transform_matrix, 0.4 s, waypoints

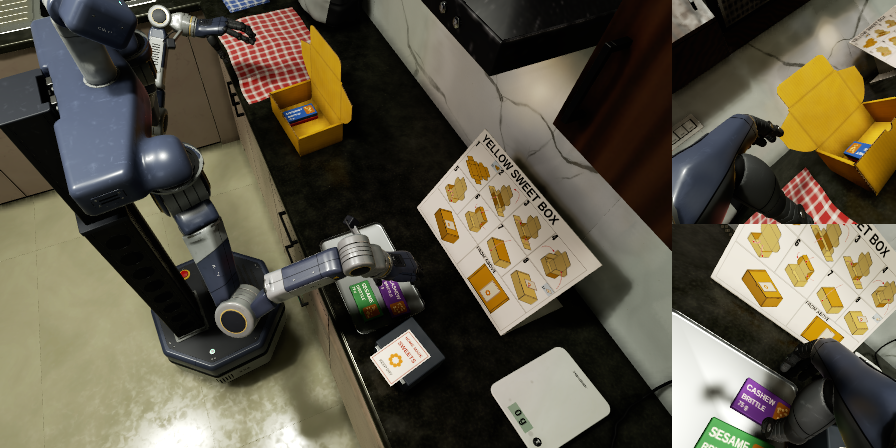R 456 -486 91, 0 0 -100, 99 -13 0, 62, tips 15 8 124, 21 85 125, 4 85 126, -12 86 122, -28 88 109. L 396 378 193, 54 -29 -79, -70 37 -61, 96, tips 15 12 123, 21 -105 124, 4 -106 126, -13 -107 122, -28 -105 102. Base. Camera 114 -841 1067, 25 48 -84, 89 -46 0
right matrix: 0.127 0.992 -0.003 0.456 0.992 -0.127 0.000 -0.486 0.000 -0.003 -1.000 0.091; gripper: 0.062; thumb: 0.015 0.008 0.124; index: 0.021 0.085 0.125; middle: 0.004 0.085 0.126; ring: -0.012 0.086 0.122; little: -0.028 0.088 0.109
left matrix: -0.467 -0.698 0.543 0.396 -0.884 0.368 -0.288 0.378 0.001 -0.614 -0.789 0.193; gripper: 0.096; thumb: 0.015 0.012 0.123; index: 0.021 -0.105 0.124; middle: 0.004 -0.106 0.126; ring: -0.013 -0.107 0.122; little: -0.028 -0.105 0.102
base: 0.000 0.000 0.000

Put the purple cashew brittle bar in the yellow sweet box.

right matrix: 0.151 0.989 0.001 0.455 0.989 -0.151 0.000 -0.502 0.000 0.001 -1.000 0.052; gripper: 0.061
left matrix: -0.467 -0.698 0.542 0.397 -0.884 0.368 -0.288 0.378 0.001 -0.614 -0.789 0.193; little: -0.028 -0.105 0.103
